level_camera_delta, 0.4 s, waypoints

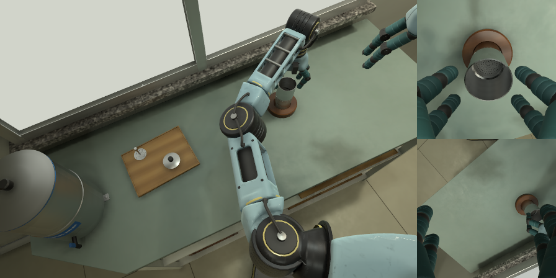R 357 444 382, 0 100 0, -97 0 23, 112, tips 19 -66 131, 19 66 131, -19 66 131, -19 -66 131. L 192 712 556, 0 100 0, 100 0 -5, 60, tips 19 38 131, 19 -38 131, -19 -39 131, -19 38 131. Base. Camera 864, -9 89 44, 99 10 0

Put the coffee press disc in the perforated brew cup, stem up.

R500500500500500500500r500500500 L420470470500501501499t500500500i500500500m500500500r500501500 B500500500
